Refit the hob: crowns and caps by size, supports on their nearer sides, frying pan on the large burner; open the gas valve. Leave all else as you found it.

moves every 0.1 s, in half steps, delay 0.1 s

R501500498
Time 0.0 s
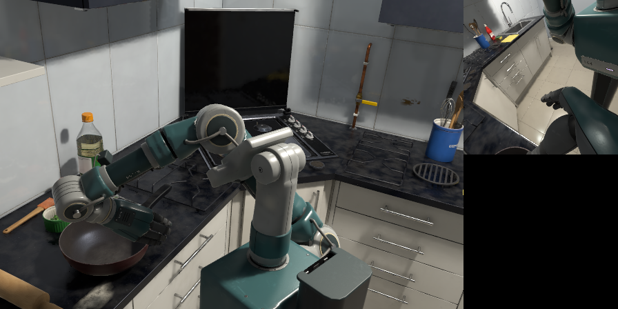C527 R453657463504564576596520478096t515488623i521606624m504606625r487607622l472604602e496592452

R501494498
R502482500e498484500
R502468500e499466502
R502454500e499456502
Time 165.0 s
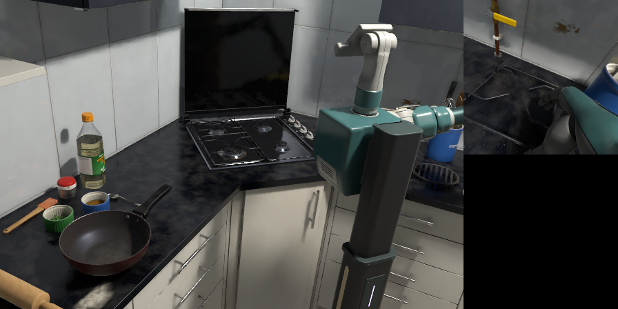C527 R695696682469594516546500589082t515498625i524595625m506595625r490540567l478539560e719615579

R498498499
hold
R498502499
R495512503500498500500
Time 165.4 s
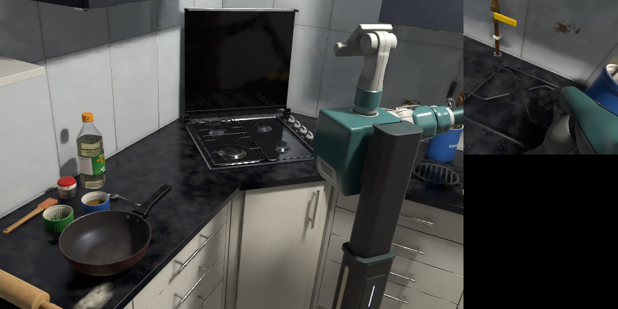C527 R695696682469594516545500589082t515498625i524595625m506595625r490540567l478539560e719615580

R492526508500496500500
R490536511
R492538508500498500500
R495534503
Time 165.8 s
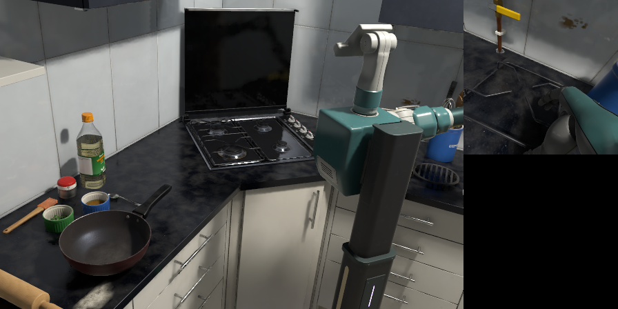C527 R693703685469594515544500590082t515498625i524595625m506595625r490540567l478539560e719619584

R496528501
R496516499500500500500
hold
hold
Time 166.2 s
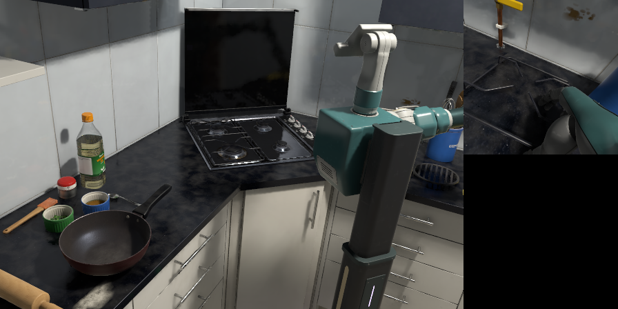C527 R693707685469594515543500590082t515498625i524595625m506595625r490540567l478539560e718620586

hold
R499500496
R500504498
R500506498
R497508497
R497510497r500501500
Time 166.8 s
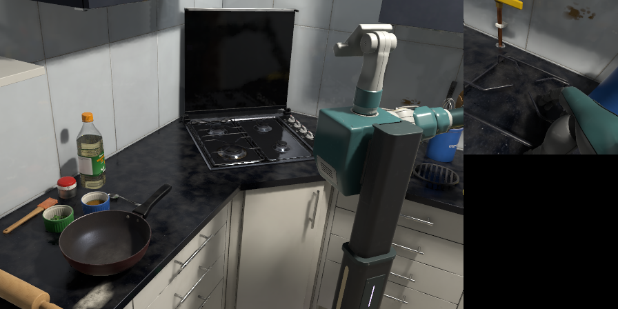C527 R693708685469594515543500590082t515498625i524595625m506595625r490540566l478539560e718621586

R497498497r500501500
R497498497
hold
hold
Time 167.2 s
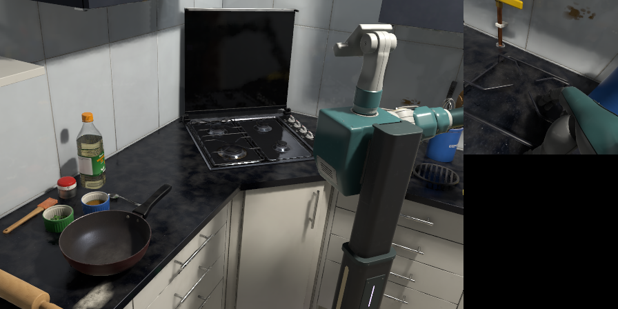C527 R693708685469594515543500590082t515498625i524595625m506595625r490541566l478539560e718621586

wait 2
Rt500504500i500495500m500495500
hold
Rt500504500i500495500m500495500
Rt500504500i500495500m500495500
Rt500504500i500495500m500495500
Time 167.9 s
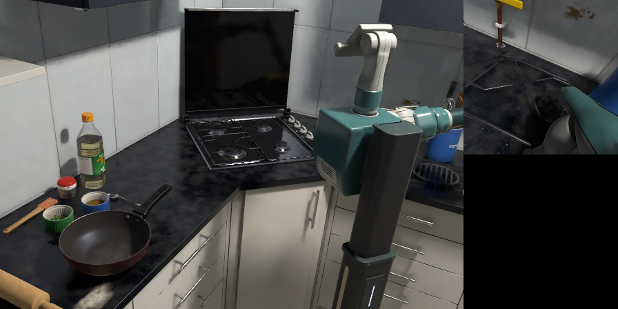C527 R693708685469594515543500590071t515503625i524589625m506589625r490541566l478539560e718621586

Rt500499500i500495500m500495500
Ri500495500m500495500
Ri500495500m500495500
Ri500495500m500495500
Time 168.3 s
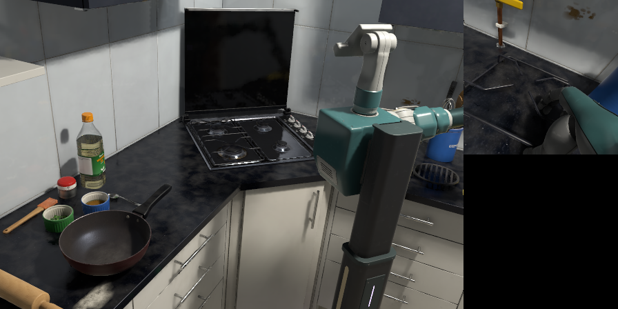C527 R693708685469594515543500590066t515502625i524583625m506583625r490541566l478539560e718621586

Rt500499500i500495500m500495500
Ri500495500m500495500
Ri500495500m500495500
Ri500495500m500495500
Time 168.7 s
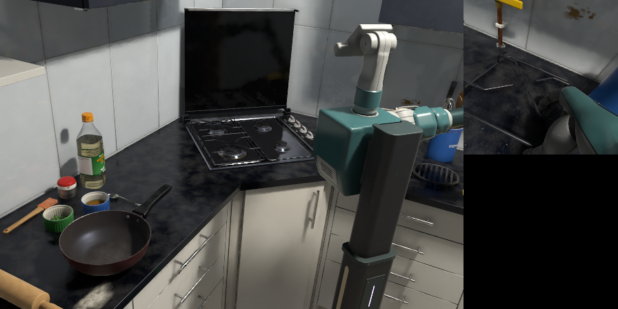C527 R693708685469594515544500590060t515501625i524576625m506576625r490541566l478539560e718621586

Ri500495500m500495500
Ri500495500m500495500
Ri500495500m500495500
Ri500495500m500495500
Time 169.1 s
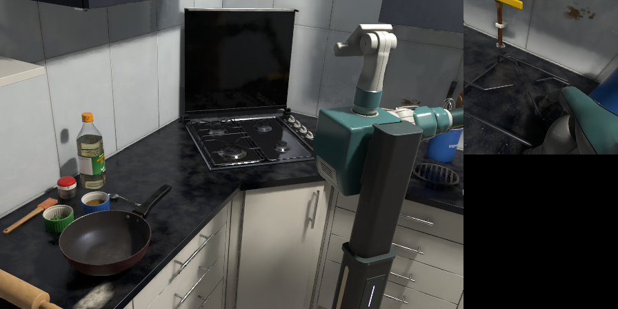C527 R693708685469594515544500590055t515501625i524571625m506571625r490541566l478539560e718621586

Ri500495500m500495500
Ri500495500m500495500
Ri500495500m500495500
Ri500499500m500495500
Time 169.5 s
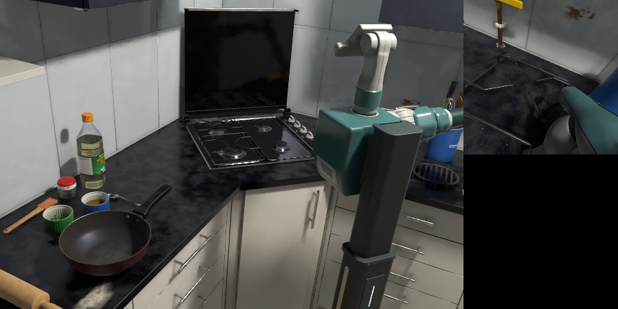C527 R693708685469594515544500590049t515501625i524565626m506565625r490541566l478539560e718621586

Rm500495500
Rm500495500
Rm500495500
Rm500495500
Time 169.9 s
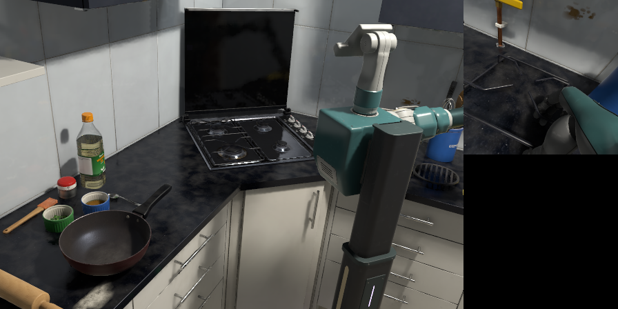C527 R693708685469594515544500590046t515500625i524565626m506558626r490541566l478539560e718621586

Rm500494500
Rm500494500
Rt500509501i500495499m500497498r500500499l501500499
Rt501519500i499490497m499495496r500500497l501500497
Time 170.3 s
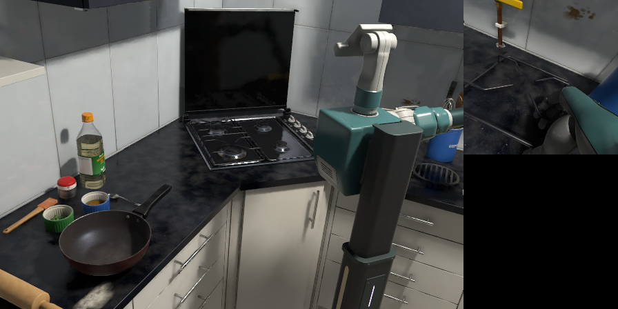C527 R693708685469594515544500590043t515501625i524565626m506551626r490541566l478539560e718621586

Rt501526499i498487496m499493494
Ri498488496r500500497l501500497
Rt500523497i498484495m500491497r500500497l501501497
Ri499485496m500492498
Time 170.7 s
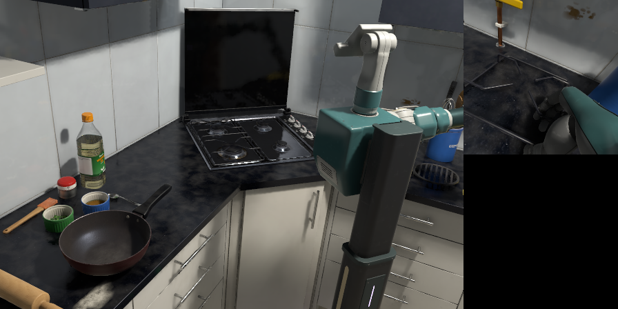C527 R693708685469594515544500590031t516509625i523561624m506548622r490541563l479539556e718621586

Rr500500497l500500498
Rt499523498i499489497r500501497l500500498
hold
Rt499524498i498490497r500501497l500501498
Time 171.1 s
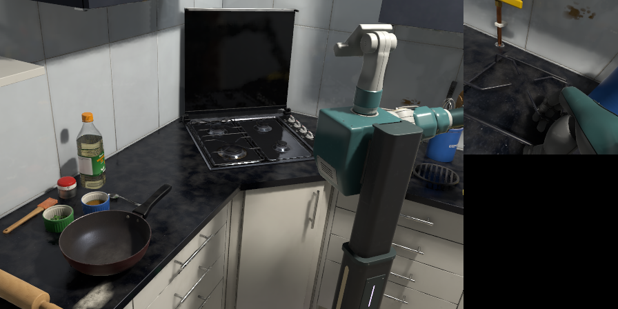C527 R693708685469594515544500590031t517507624i524559625m508547623r490542559l479540553e718621586

R495496495
hold
R497494495m497492496r500501498l500501499
hold
hold
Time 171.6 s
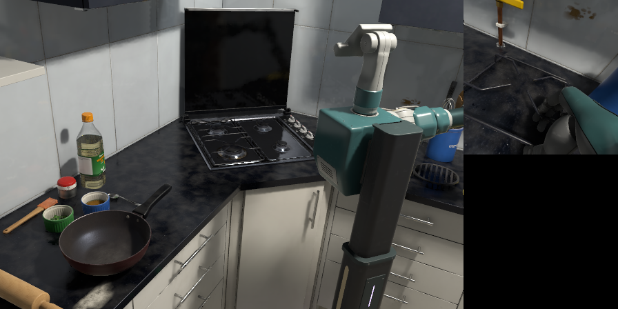C527 R693708685469594515544500590030t516507624i523559625m504546623r490543558l478541552e718621586

R497484497
R497468497
R497448497t498524497m502494496r500499498l500501499
R497436495
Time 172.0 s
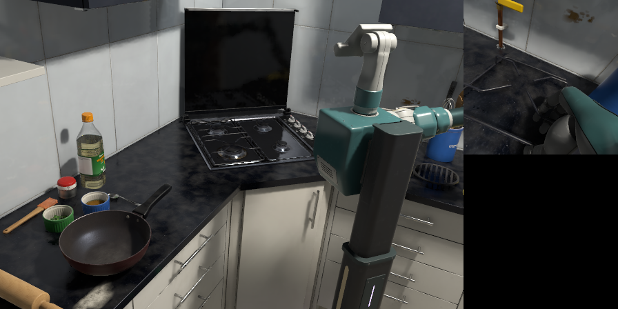C527 R693702685470594515544500590030t516507624i523559625m503546623r490544557l478541551e718618584

R489430497
R480434501499498502500
R453452509499492502500
R432472515500486502500
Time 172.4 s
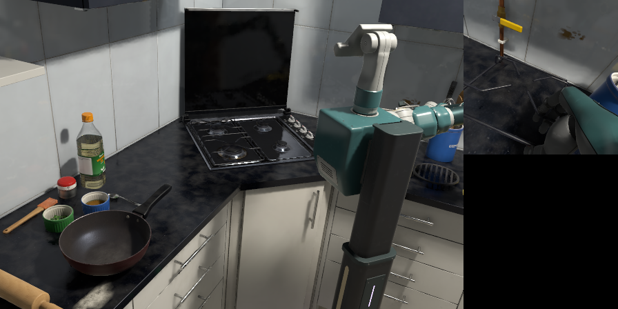C527 R690690686470594515543500590030t515507624i522558625m504545622r490544557l478542551e718615582

R414490517501482504500t497524498m501495497
R410494520499482504500
R410496520499484504500
R410496518499484504500
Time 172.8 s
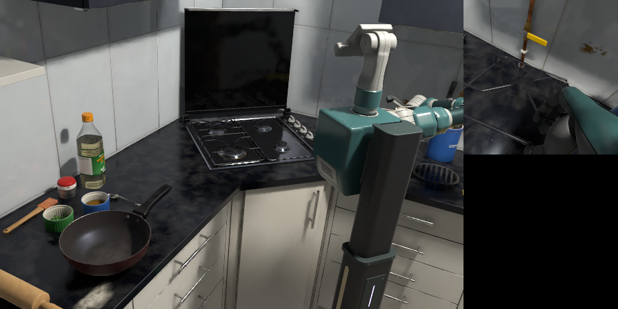C527 R673689690468594511531500595030t515506624i522558625m504545622r490544557l478542551e717622591

R410496518501484504500
R410494518501484504500
R412494517499484504500
R412494519499484504500
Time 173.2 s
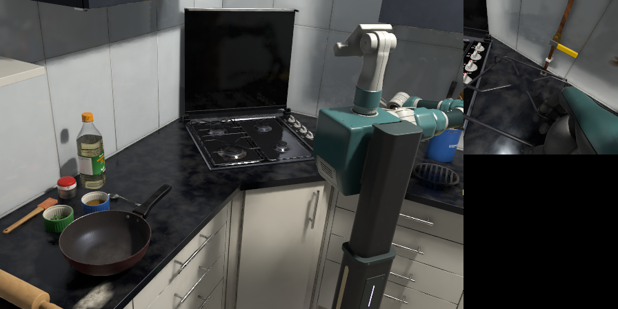C527 R654689695466594507520500598030t514506624i522558625m504545622r490544557l478542551e714631602

R410496520499484504500
R410496520500484502500
R412496517500484502500e458536558
R412494519500484502500
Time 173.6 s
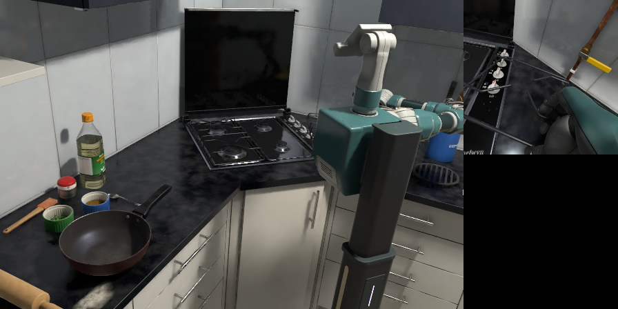C527 R635689700465594503508500600030t514506624i522558625m504545622r490544557l478542551e706641614

R412494519499484502500
R412496517499484502500t497525498
R412494517499484504500
R412494519501484504500
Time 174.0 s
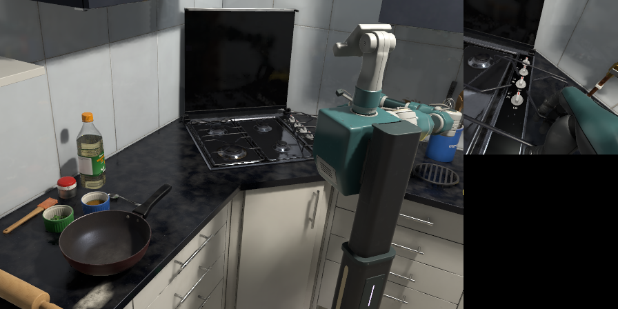C527 R614689705465594498494500600031t514506624i522558625m504545622r490544557l478542551e695648625

R412494519500484502500
R412494519499484502500
R410494518499484502500
R412496517499484502500
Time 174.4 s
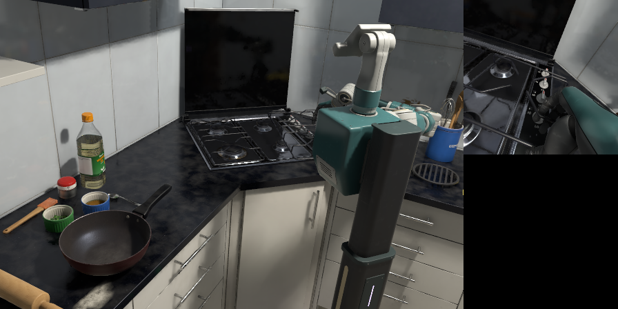C527 R598689709465594494484500599031t513506624i522558625m504545622r490544557l478542551e681652635

R417498516500484502500
R426500516500486502500
R443510512499490502500
R462522505499494502500
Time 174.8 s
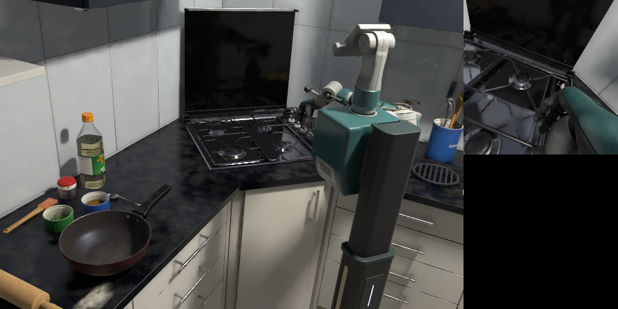C527 R581690714466594491473500596031t512506624i522558625m504545622r490544557l478542551e667654642

R484528500
R493524498t502526498m502496498
R500510498
hold
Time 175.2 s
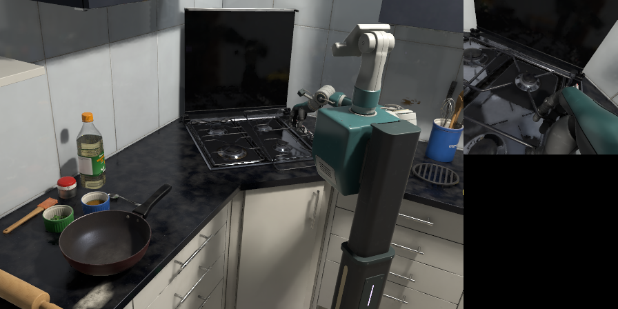C527 R577696715466594490471500596031t511506624i523558625m505546622r490543556l478542551e665657642

hold
Rt503526498i499492497
R499496496
hold
R501498496t504526498
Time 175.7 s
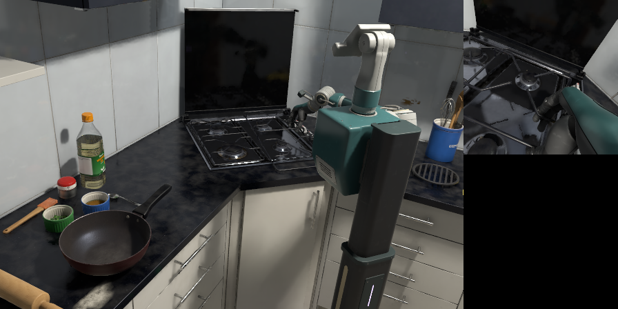C527 R577696715466594490471500596031t512506624i523557625m507547623r490543556l478542551e665657642

hold
hold
hold
R503494497t504526498m498493496
R513494495 B502501503
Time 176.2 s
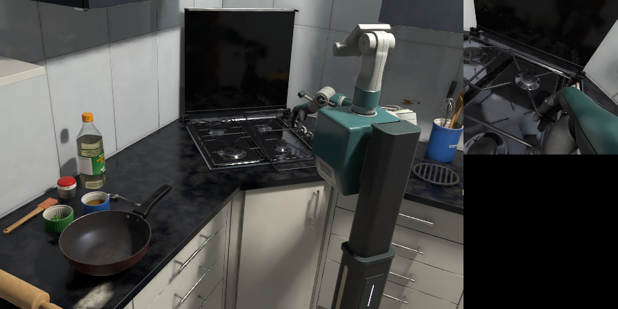C527 R577696714466594490471500596032t513506624i523557625m507547623r490543556l478542551e666657642

R525494492500504500500 B505503506
R534496490 B508504509
R542498488498504500500 B510505512
R552496485499506502500 B512506514
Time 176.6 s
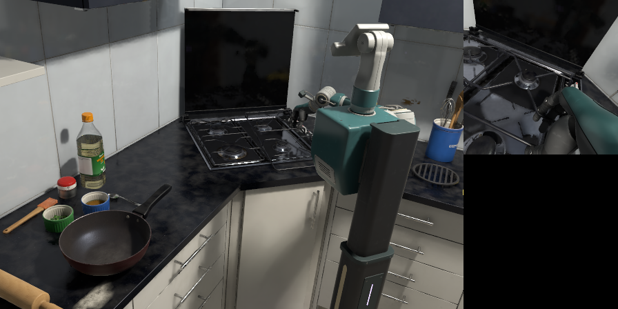C527 R578696714467594490471500596031t514506624i523559625m504546623r490543556l478542551e667656643

R558496484499508502500 B513507516
R561496481 B513507516
R561494481498506500500 B513507517
R562494483500508502500 B513507516
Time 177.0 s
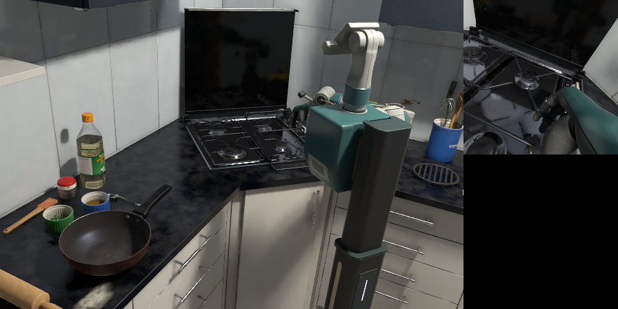C527 R578696714467594489471501596031t515507624i523559625m504546622r490543556l478542551e668654645

R556496484500506502500 B512506515
R550496486498504500500 B511505513
R542496486498504500500 B509504511
R530496489 B507504508
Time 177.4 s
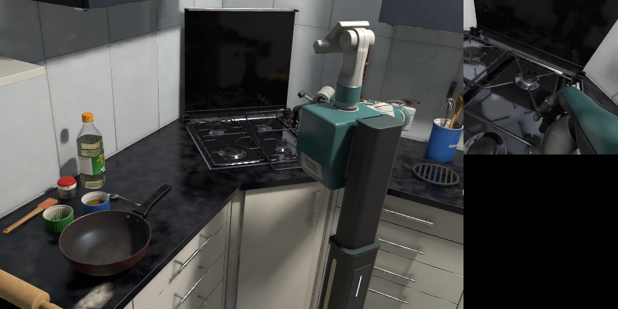C527 R578696715467594489471500596031t515507624i523559625m504546622r490543556l478542551e669652646

R518496491499502502500 B504503505
hold
hold
hold
